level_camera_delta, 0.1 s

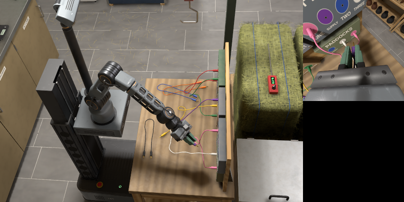R 42 1576 934, 65 59 -47, -59 0 -81, 12. Base. Camera 1812, -8 79 60, 99 10 0

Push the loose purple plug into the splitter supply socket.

R509494498501490499488 B500500500
